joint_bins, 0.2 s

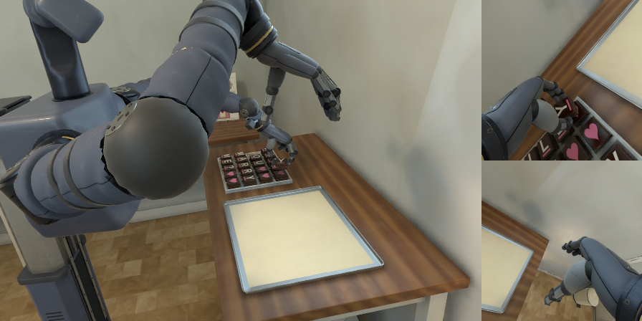R joints 116 42 -76 110 -96 99 -113, 489 -141 408, 0 0 -100, 100 0 0, 96, tips 15 -12 123, 21 106 124, 4 106 125, -13 107 122, -28 104 102. L joints 82 79 -98 104 71 -40 22, 527 390 75, -1 -1 -100, -98 21 0, 37, tips 15 -20 125, 23 -71 125, 6 -72 125, -10 -41 60, -21 -40 55. Torso joints 718. Camera 374 -742 601, 1 91 -41, 99 -5 -10

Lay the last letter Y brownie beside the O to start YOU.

128 128 128 128 128 128 128 255 128 128 128 128 128 128 128 128 128 128 128 128 128 128 128 126 139 131 110 195 131 28 60 128 127 128 128 128 128 128 128 128 128 128 128 128 128 128 128
